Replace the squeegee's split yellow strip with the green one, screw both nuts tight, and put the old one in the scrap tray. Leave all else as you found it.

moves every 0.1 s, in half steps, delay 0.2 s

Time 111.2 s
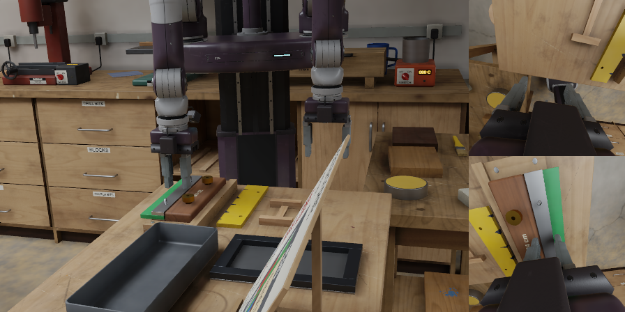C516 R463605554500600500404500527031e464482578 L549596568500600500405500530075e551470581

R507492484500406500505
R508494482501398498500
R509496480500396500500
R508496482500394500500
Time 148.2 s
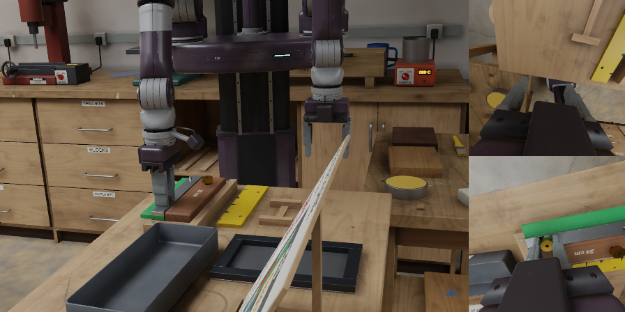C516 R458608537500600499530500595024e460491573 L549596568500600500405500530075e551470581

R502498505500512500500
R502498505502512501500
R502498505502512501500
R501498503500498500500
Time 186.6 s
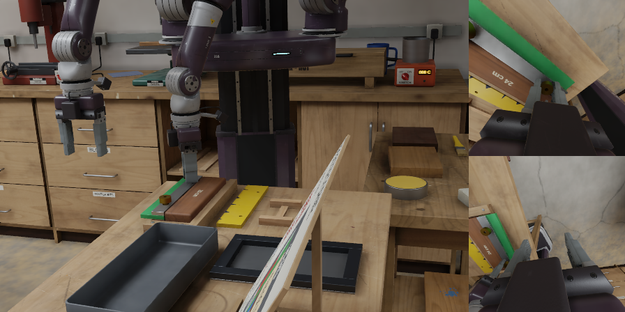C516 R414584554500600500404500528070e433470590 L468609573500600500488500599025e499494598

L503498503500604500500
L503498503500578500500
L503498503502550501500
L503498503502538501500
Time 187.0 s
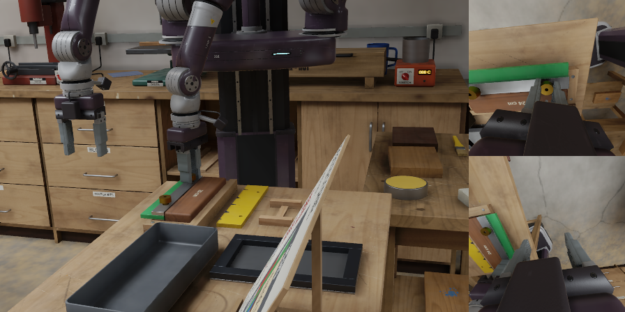C516 R414584554500600500404500528070e433470590 L468609573500600500562500579025e500494598

L503498503500534500500
L503498503500532500500
L503498503500532500500
L503498503500526500500
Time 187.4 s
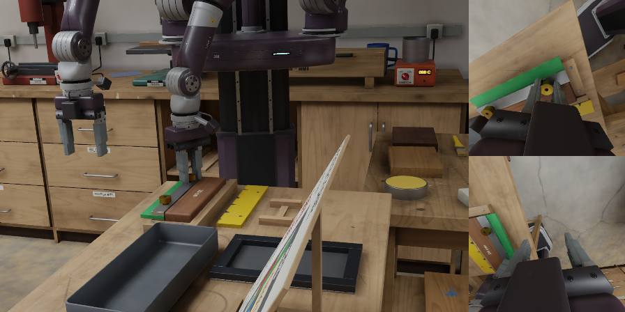C516 R414584554500600500404500528070e433470590 L468609573500600500583500556025e500494598

L503498503500518500500
L501498503500500500500
hold
hold
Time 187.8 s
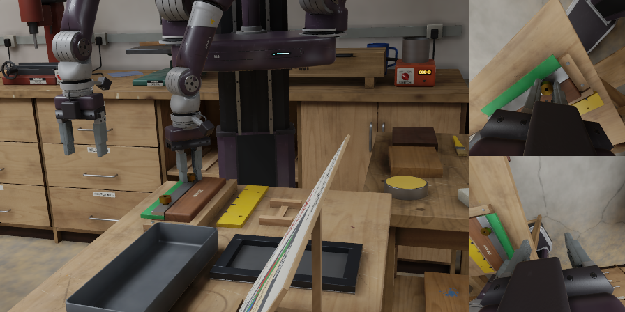C516 R414584554500600500404500528070e433470590 L468609573500600500592500540025e500494598

hold
hold
L504498502500500500500
L504498502500508500500
L504498502500516500500
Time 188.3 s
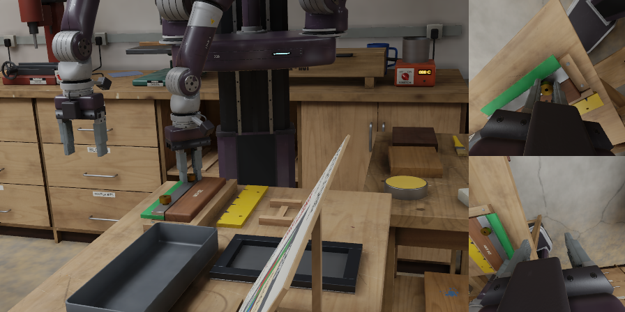C516 R414584554500600500404500528070e433470590 L468609573500600500591500542025e500494598

L502498501500522500500
L501498503500522500500
L501498503500516500500
hold
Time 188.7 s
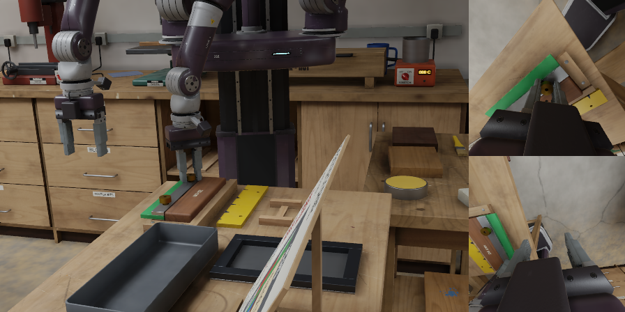C516 R414584554500600500404500528070e433470590 L468609573500600500595500532025e500494598

hold
L502498501500500500515
hold
hold
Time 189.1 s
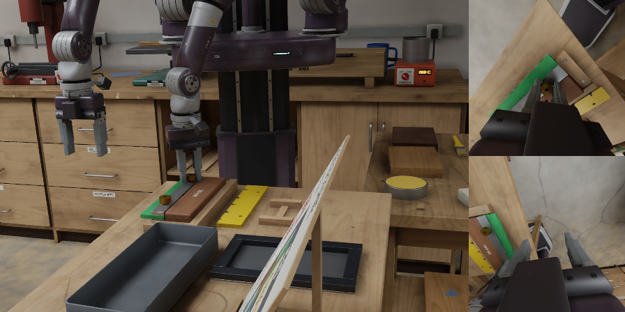C516 R414584554500600500404500528070e433470590 L468609573500600500596500528028e500494598

hold
L503498503
hold
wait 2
L502498501500500500476
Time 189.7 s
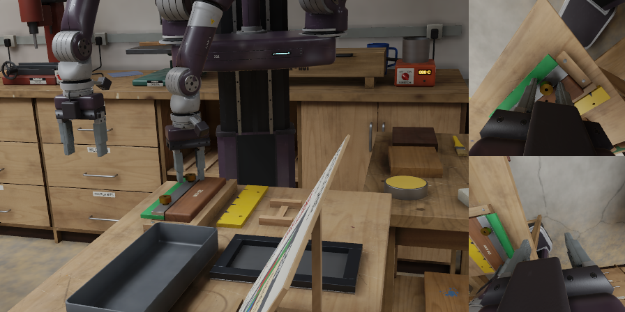C516 R414584554500600500404500528070e433470590 L468609573500600500596500528040e500494598

hold
hold
L503498503
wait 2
L503498503500510500500
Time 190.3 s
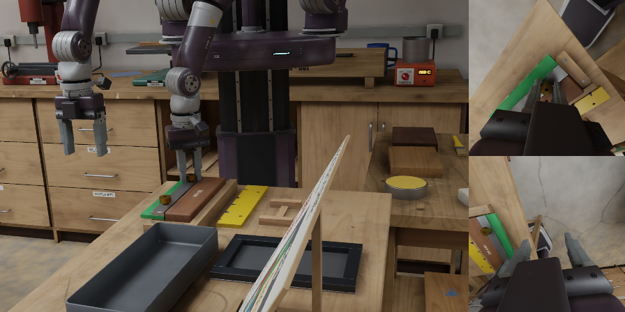C516 R414584554500600500404500528070e433470590 L468609573500600500596500528025e500494598

L503498503499520502500
L503498503500524500500
L504498502500524500500
L502498501500516500500
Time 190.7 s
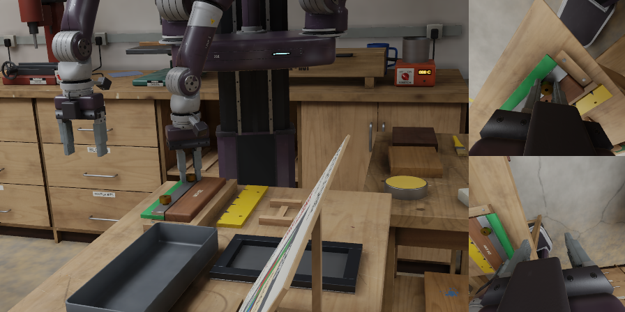C516 R414584554500600500404500528070e433470590 L468609573500600500598500522025e500493598

hold
hold
L502498501500506500500
L502498501500512500500
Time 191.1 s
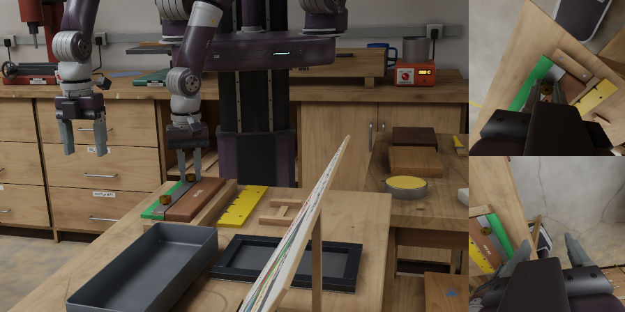C516 R414584554500600500404500528070e433470590 L468609573500600500599500511024e500494598

L502498501500514500500
L501498503500514500500
L503498503500512500500
hold
